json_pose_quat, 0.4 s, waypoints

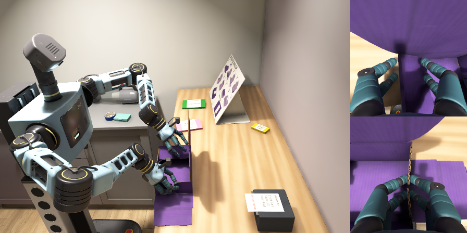R 495 -116 880, 59 3 -81, 6 -100 0, 0, tips 19 -5 130, 19 7 130, -19 6 130, -19 -7 130. L 520 91 920, 63 -16 -76, -7 -99 15, 47, tips 19 31 131, 19 -32 131, -19 -31 131, -19 40 131. Base. Camera 643 -847 1643, -13 85 -51, 99 9 -9
{"right": {"position": [0.495, -0.116, 0.880], "rotation": [0.009, -0.951, -0.026, -0.309], "gripper": 0.000, "thumb": [0.019, -0.005, 0.130], "index": [0.019, 0.007, 0.130], "middle": [-0.019, 0.006, 0.130], "ring": [-0.019, -0.007, 0.130]}, "left": {"position": [0.520, 0.091, 0.920], "rotation": [0.085, 0.938, -0.007, 0.337], "gripper": 0.047, "thumb": [0.019, 0.031, 0.131], "index": [0.019, -0.032, 0.131], "middle": [-0.019, -0.031, 0.131], "ring": [-0.019, 0.040, 0.131]}, "base": [0.000, 0.000, 0.000]}

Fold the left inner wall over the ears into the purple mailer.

{"right": {"position": [0.495, -0.117, 0.873], "rotation": [0.009, -0.953, -0.026, -0.301], "thumb": [0.018, 0.012, 0.120], "index": [0.019, -0.021, 0.112], "middle": [-0.019, -0.021, 0.112], "ring": [-0.019, 0.020, 0.112]}, "left": {"position": [0.529, 0.099, 0.899], "rotation": [-0.013, 0.914, 0.028, 0.405], "gripper": 0.027, "thumb": [0.019, 0.022, 0.130], "index": [0.019, -0.020, 0.129], "middle": [-0.019, -0.020, 0.129], "ring": [-0.019, 0.027, 0.130]}}
